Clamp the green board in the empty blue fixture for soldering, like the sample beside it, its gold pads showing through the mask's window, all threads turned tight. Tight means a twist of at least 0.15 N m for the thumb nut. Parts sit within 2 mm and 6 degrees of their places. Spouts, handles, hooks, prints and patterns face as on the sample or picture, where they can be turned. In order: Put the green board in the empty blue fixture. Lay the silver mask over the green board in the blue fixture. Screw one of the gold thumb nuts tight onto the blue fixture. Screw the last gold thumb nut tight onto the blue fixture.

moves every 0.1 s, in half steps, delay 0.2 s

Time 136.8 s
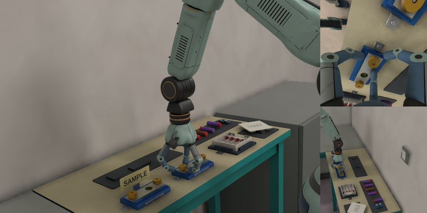C515 R509616508500600500432500573048t500468632i528515633m472516633e540477479

R493424506515500519500
R490418509521500526500
R490426509521500528500
R492446508516500523500
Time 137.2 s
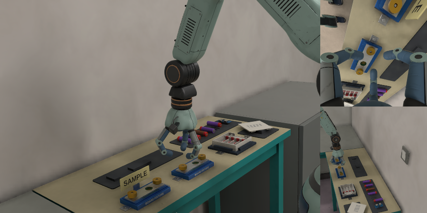C515 R508602509490599508432488573048t500468632i528515633m472516633e547469474

R493464506510500516500
R495482503506500507500
hold
hold
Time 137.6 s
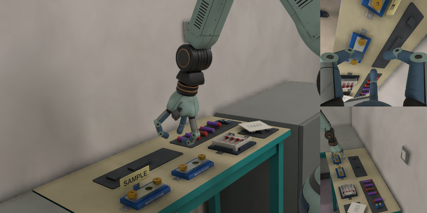C515 R506592511476595518436470570048t500468632i528515633m472516633e557460466

hold
hold
hold
hold
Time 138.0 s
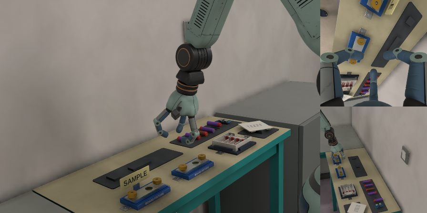C515 R505591511476595519435470570048t500468632i528515633m472516633e557460466

hold
hold
hold
hold
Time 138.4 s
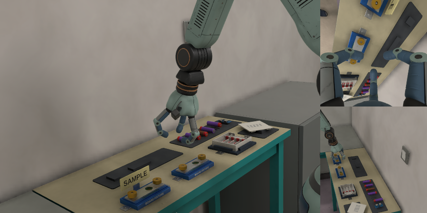C515 R505591511476595519435470570048t500468632i528515633m472516633e557460466

hold
hold
hold
hold
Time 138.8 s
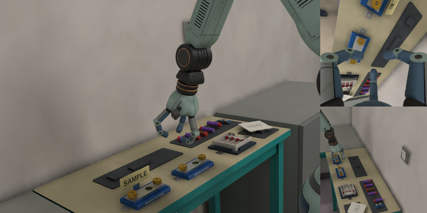C515 R505591511476595519435470570048t500468632i528515633m472516633e557460466

done
